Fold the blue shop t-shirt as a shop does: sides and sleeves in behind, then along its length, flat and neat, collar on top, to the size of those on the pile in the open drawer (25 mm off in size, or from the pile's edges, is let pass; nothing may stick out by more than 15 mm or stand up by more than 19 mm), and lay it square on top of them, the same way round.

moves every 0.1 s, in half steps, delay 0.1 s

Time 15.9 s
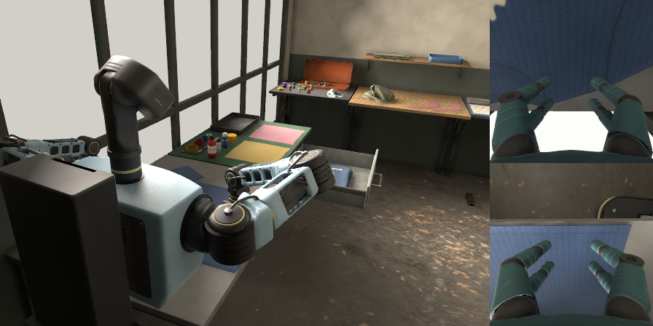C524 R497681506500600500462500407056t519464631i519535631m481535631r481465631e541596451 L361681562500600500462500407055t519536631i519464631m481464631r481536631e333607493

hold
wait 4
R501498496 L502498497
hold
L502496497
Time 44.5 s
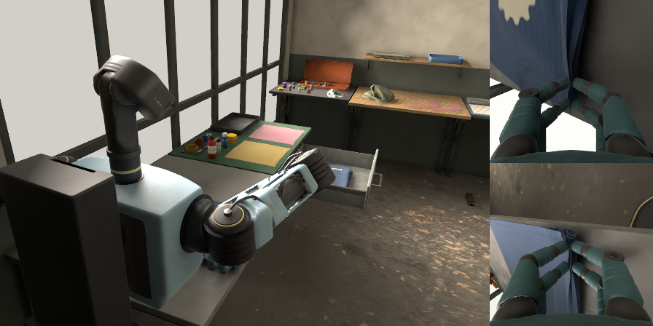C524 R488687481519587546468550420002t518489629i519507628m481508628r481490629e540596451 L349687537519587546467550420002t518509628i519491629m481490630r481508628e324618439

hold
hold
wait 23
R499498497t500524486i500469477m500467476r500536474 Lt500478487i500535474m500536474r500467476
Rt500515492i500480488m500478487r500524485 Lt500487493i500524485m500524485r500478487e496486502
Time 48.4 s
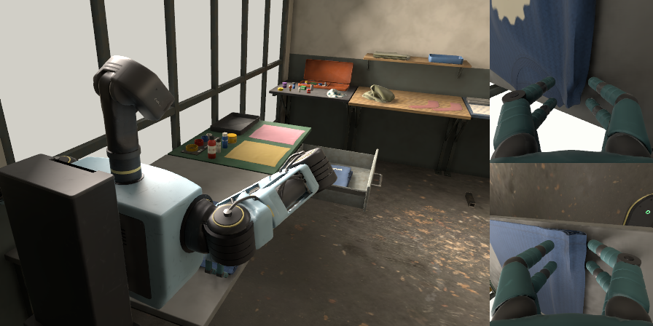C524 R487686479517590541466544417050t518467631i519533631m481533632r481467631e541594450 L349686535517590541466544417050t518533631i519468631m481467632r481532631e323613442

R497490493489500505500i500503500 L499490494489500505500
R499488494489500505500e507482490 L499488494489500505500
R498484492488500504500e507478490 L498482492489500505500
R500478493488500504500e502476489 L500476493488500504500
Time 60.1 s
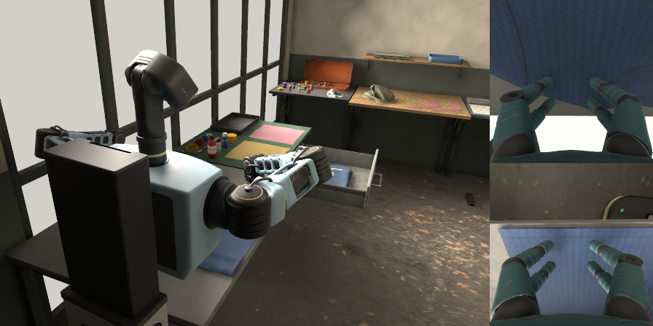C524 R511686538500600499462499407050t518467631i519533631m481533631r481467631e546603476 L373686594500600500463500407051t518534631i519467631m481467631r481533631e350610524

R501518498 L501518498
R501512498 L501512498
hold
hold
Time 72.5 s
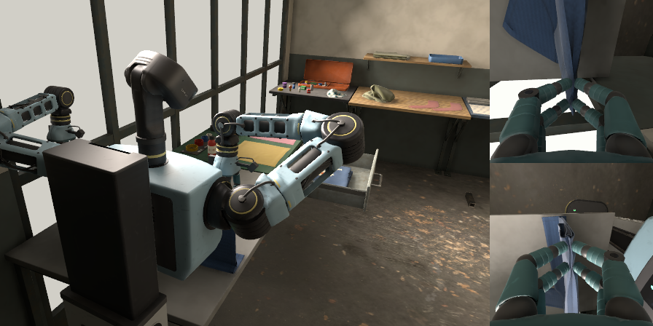C524 R488632481496599489463488408002t518489628i519507627m481509628r481490628e557573450 L349632537495599489463488408001t518511628i519494627m481491628r481508628e332590471

R509494508 L506494509e502488511
R512494515 L509494516e503482517
R511494519 L510494521e504478522
R512496522 L510496524501500498500e505480525
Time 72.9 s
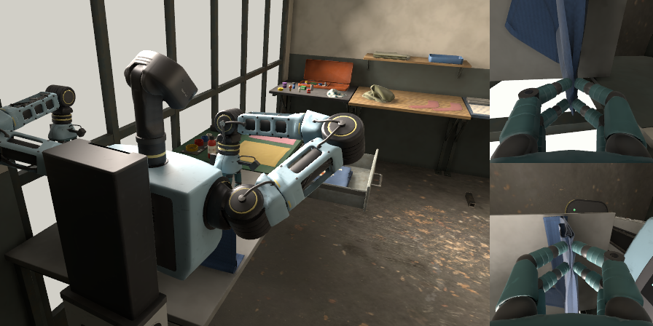C524 R489631483495599488463487408002t518489628i519507627m481509628r481490628e557574450 L350631540495599489463487408001t518511628i519494627m481491628r481508628e333587473

R513496523 L509496526e505482528
R515498527 L511498527500500500500e506484531
R517500528500500500500 L513498531e505486535
R518504531499500502500 L515502532497502501500
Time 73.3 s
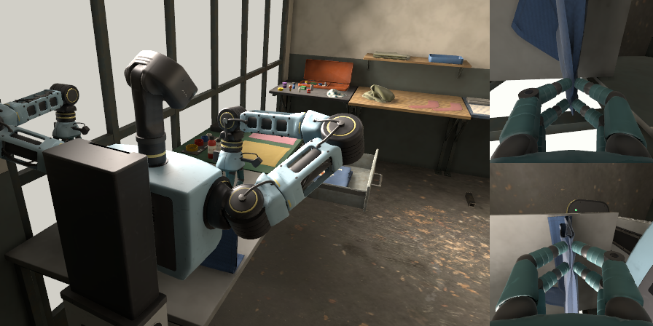C524 R491631488495599488463487408002t518489628i519507627m481509628r481490628e557574451 L352631544495599488463487408001t518511628i519494627m481491628r481508628e333585478

R516506533 L514506533
R516510533497500501500 L514510533497500501500
R515514532497500501500 L513514531
R514520529 L514518529499500502500
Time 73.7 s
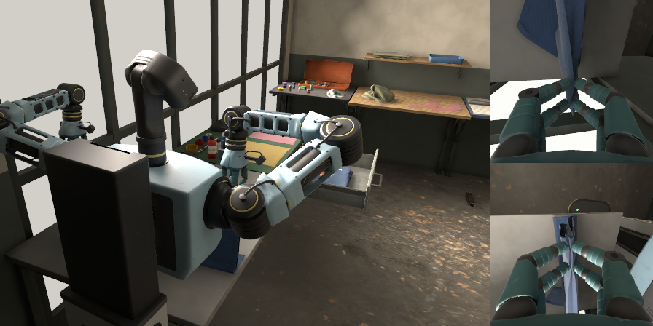C524 R493632493494599486463485408002t518489628i519507627m481509628r481490628e557576454 L354633550495599486462486408001t518511628i519494627m481491628r481508628e334585485

R514526529499500502500 L513524528499500502500
R514528526499500502500 L514528526
R512530525 L512528525499500502500
R512530522499500502500 L512528522499500502500
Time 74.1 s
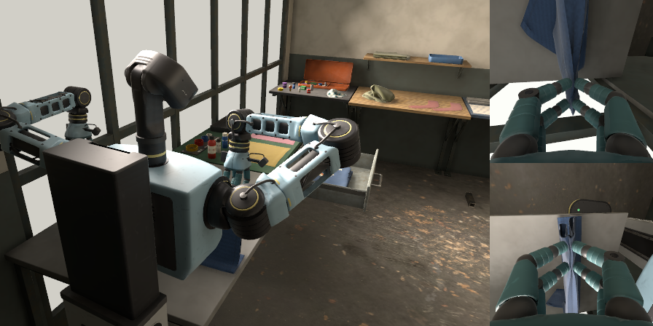C524 R495637498494599485463484409002t518489628i519507627m481509628r481490628e557579456 L356637555494599485463484409001t518511628i519494627m481491628r481508628e334587490

R511530519 L511528519
R509528518m500466475 L509526518
R509526516500500500500 L508526517500500500500
R508524513 L507524514
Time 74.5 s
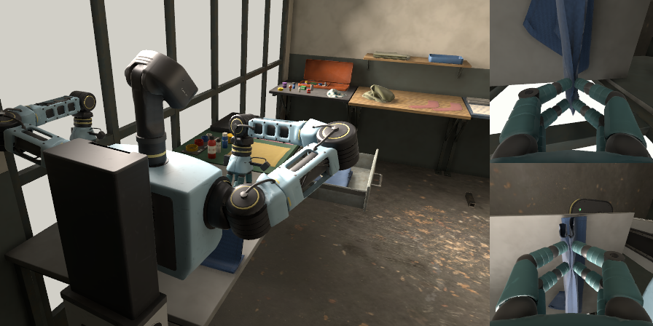C524 R497641502493599484463483409002t518489628i519507627m481509628r481491628e556581458 L358641558494599485463484409001t518511628i519494627m481491628r481509628e335590495

R507524512 L507522512
R506520509500500500500 L506520509499500502500
R504518508 L504516508
R504512505 L504510505
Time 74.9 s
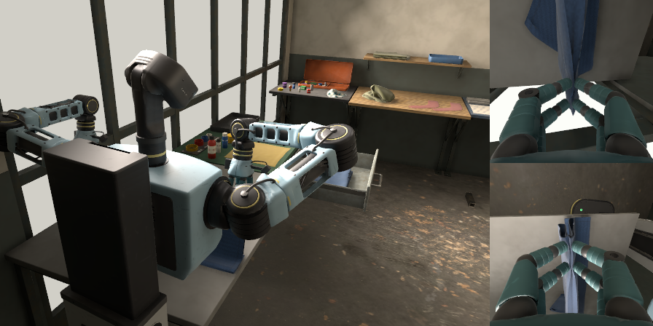C524 R497645504493598484463482409002t518489628i519507627m481509628r481491628e556583459 L358645560494598484463483409001t518511628i519494627m481491628r481509628e335591497

hold
R501502498500500500500
hold
hold
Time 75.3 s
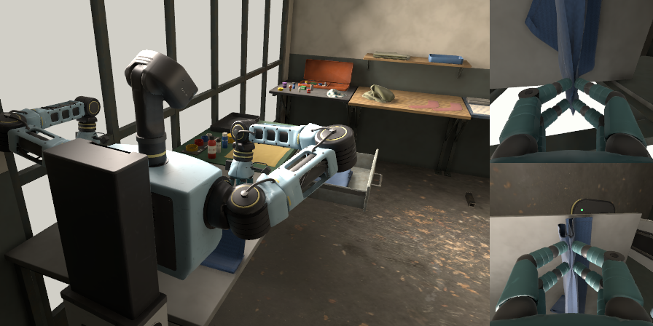C524 R498646504493598484463482409002t518489628i519507627m481509628r481491628e556583460 L359646561493598484463483409001t518511628i519494627m481491628r481509628e335592498

hold
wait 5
R504504501 L502504501
R505510503 L502510504
R506516506 L503516507
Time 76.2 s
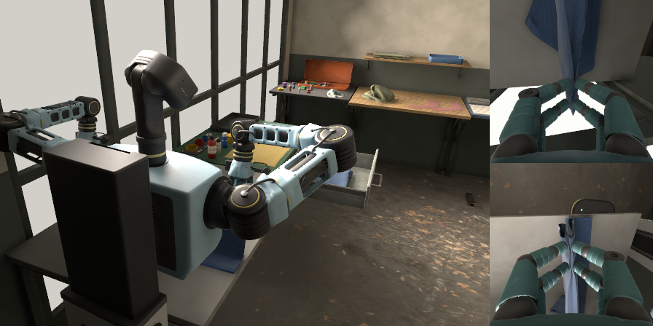C524 R498646504493598484463482409002t518489628i519507627m481509628r481491628e556584460 L359646561494598484463483409001t518511628i519494627m481491628r481509628e335592498

R504518508 L504520508
R506520509497500501500 L504522508
R506522509 L506522509497500501500
R508524510 L505524511
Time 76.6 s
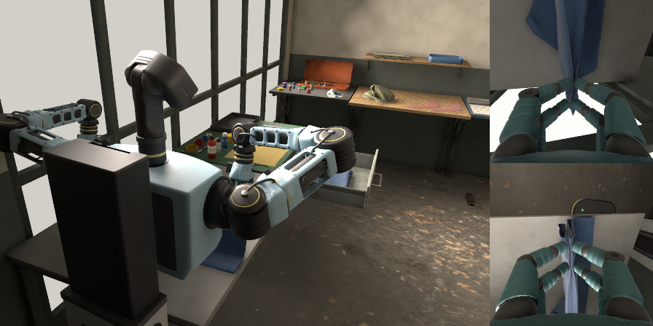C524 R498649506493598483463482409002t518489628i519507627m481509628r481491628e556585462 L359650563493598484463482409001t518511628i519494627m481491628r481509628e336593500

R508528513 L507526512
R508530513i500468477 L507528514
R507530514499500502500 L507528514i500530478
R507532514 L509530516499500502500
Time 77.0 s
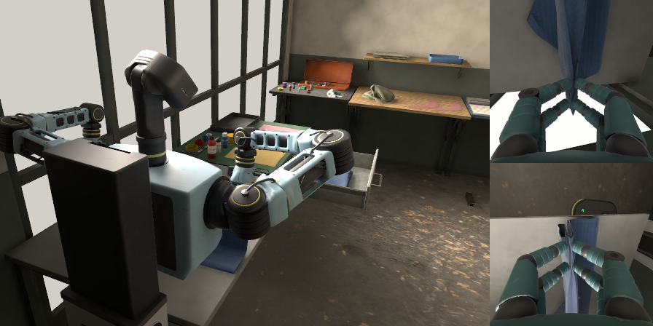C524 R499654508493598482463481409002t518489628i519507628m481510628r481491628e555588463 L360654565493598482463481409001t518511628i519494627m481491628r481509628e337596504

R509534516 L509532516
R509534518499500502500 L508532517499500502500
R511532519497500501500 L509532518499500502500
R512530522 L512528522497500501500
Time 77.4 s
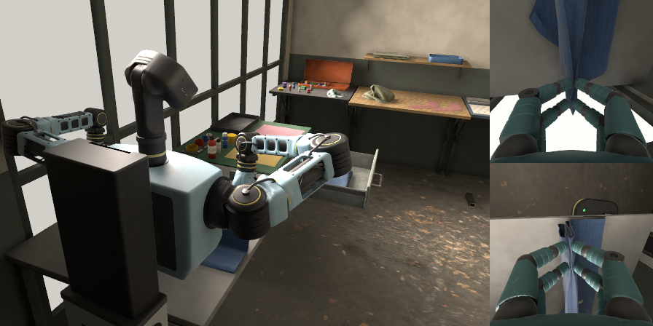C524 R501659511492598481463479409002t518489628i519507628m481510628r481491628e554591465 L361659568493598481463480409001t518511628i519494627m481491628r481509628e338600507

R514526526497500501500 L514524526
R515522532 L515520532497500501500
R517518536499500502500 L517518536498500503500
R516516537499500502500 L518516538
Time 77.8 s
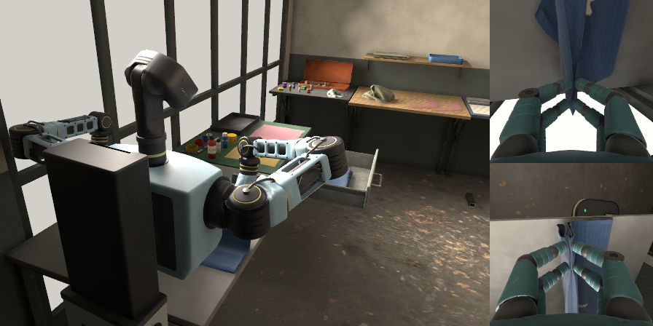C524 R503663516492597479463478410002t518489628i519507628m481510629r481491628e553593468 L363663573493598479463478410001t518511628i519494627m481491628r481509628e341606513

R518518538497500501500 L518516538498502503500
R516518537497500501500 L518518538
R517520536497500501500 L517520536499500502500
R516524533 L516524533499500502500
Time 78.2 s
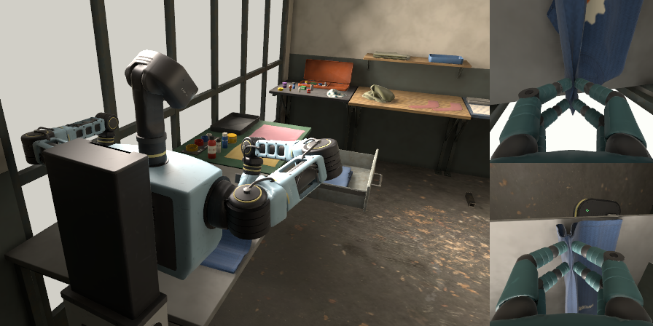C524 R505666522491597477463476410002t518489628i519507628m481510629r481491628e550596472 L366666579491597478463476410001t518511628i519494627m481491628r481509628e346612519

R515526532499500502500 L516526530496500502500
R514530529499500502500 L514528529
R513532528497500501500 L513530528
R514532526497500501500 L513530528499500502500
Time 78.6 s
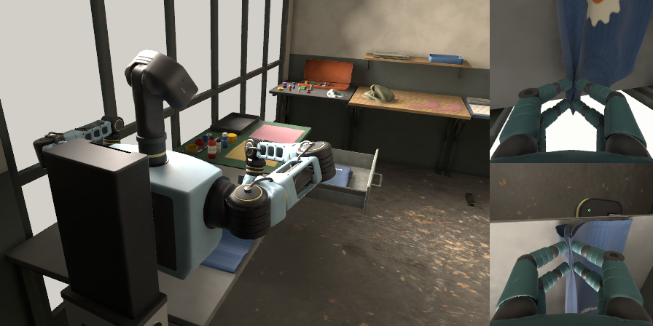C524 R507671528490597476464474411002t518489628i519507628m481510629r481491628e547600475 L368671584491597476463474411001t518511628i519494627m481491628r481509628e352618524

R512532525 L512530525499500502500r500466475
R512530522499500502500 L512530522
R512530522 L512528522499500502500
R510530521499500502500 L511528519
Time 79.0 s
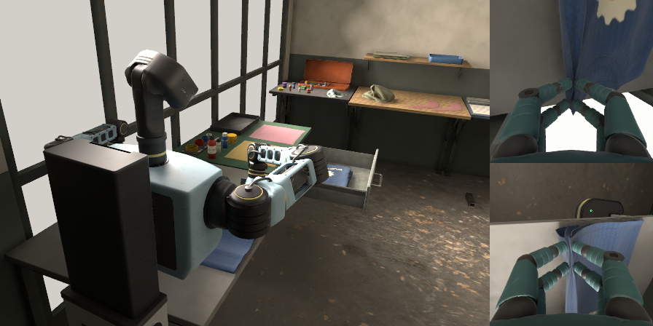C524 R509676532490596474464472411002t518489628i519507628m481510629r481491628e543604478 L370676589490596475464473411001t518511628i519494627m481491628r481509628e357621528

R509530518 L511528519
R508528517 L509526518499502502500
R509526516500500500500 L509524516
R507524514 L509524516
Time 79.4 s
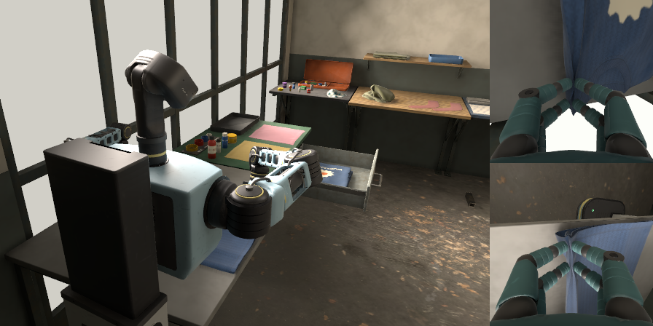C524 R510681535489596473464471411002t518489628i519507628m481510629r481491628e540607480 L372681592490596474463472411001t518511628i519494627m481491628r481509628e363623532

R507524514 L508522513t500477487
R505524513500500500500 L508522513
R504522512 L508520510
R505520511 L506518509
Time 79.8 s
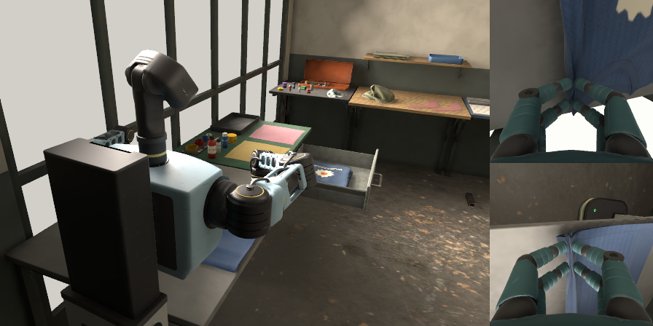C524 R511685538489596473464471411002t518489628i519507628m481510629r481491628e536610482 L373685595489596473463471412000t518511628i519494627m481491628r481509628e367625534

R504516508500500500500 L507516507
R504510505
L503504499499500502500
R501502498 L501500498
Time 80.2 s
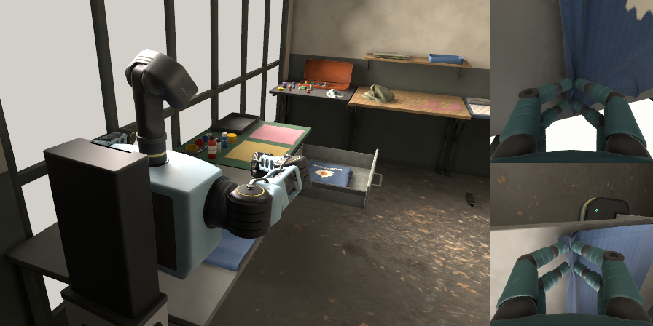C524 R512687540489596473464470412002t518489628i519507628m481510629r481491628e534612483 L374687596489596473463471412000t518511628i519494627m481491628r481509628e370625535

hold
hold
hold
hold
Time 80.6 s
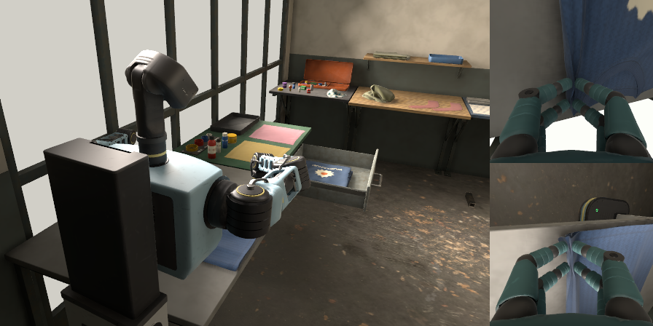C524 R512688540489596473464471411002t518489628i519507628m481510629r481491628e534612483 L374687596489596473463471412001t518511628i519494627m481491628r481509628e371625535

hold
Rt500519490i500471480m500468478r500530480 Lt500480489i500527482m500531479r500469479
R501498498t500508497i500486492m500483491r500515492 L499498497500498500500t500491496i500512494m500515492r500484492
Rt500494502i500507501m500504500r500495501 Lt500506502i500492503m500495501r500505501
Rt500489503i500515503m500512502r500487503 Lt500511503i500484505m500487503r500513503
Rt500488503i500516503m500513502r500486503 Lt500512503i500482504m500485503r500515503
Rt500493502 Lm500489502r500511502
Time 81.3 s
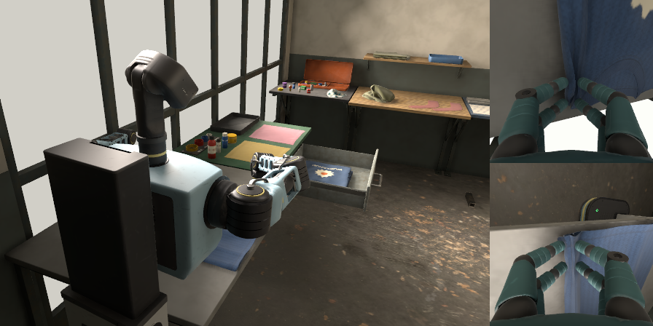C524 R512687540489596473464471412023t518479631i519519630m481519630r481481630e534612483 L373688597489596473464470411023t518521631i519482631m481482631r481518631e371625536

Rt500498501i500504501m500504501r500496501 Lt500502500i500495500m500496500r500504500
Rt500498500i500503500m500504500r500497500 L502496497503500499500t500502500i500497500m500496500r500503500
R501498498503500499500i500502500
Rt500495500i500505500m500505500r500495500 L502496497504500498500t500505500i500496500m500495500r500505500
